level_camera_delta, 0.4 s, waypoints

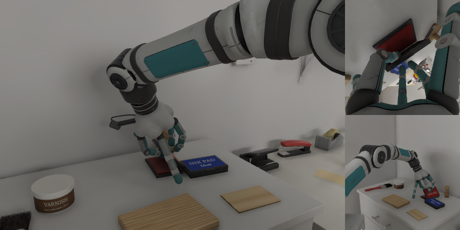R -11 281 676, 31 86 41, 79 -47 39, 26, tips 0 -20 147, 111 -36 131, 12 17 146, -12 17 146, -113 -36 129. Camera 1202, 0 27 96, 100 0 0

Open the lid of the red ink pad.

R500496498500500500487t500508500i503499498m496495500r504495500l500500500
